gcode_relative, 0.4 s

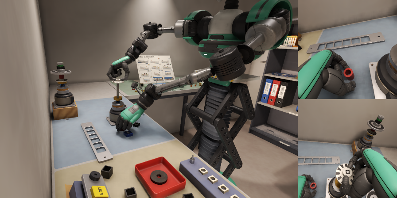R 523 -166 209, 14 33 -93, 91 -41 -1, 10, tips 18 29 106, 18 64 108, 6 45 65, -10 43 57, -22 42 52. L 538 -57 15, 13 -35 -93, -94 -34 0, 19, tips 15 -23 124, 15 -70 126, 6 -43 74, -10 -40 66, -21 -39 60. Base. Camera 798 660 408, -46 -83 -31, -88 47 5

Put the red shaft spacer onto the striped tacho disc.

T1 G91 G1 X0.2 Y-0.5 Z-32.6 A0.0 B0.0 C0.0 S0.0
T2 G91 G1 X0.0 Y0.0 Z0.0 A0.0 B0.0 C0.0 S18.3
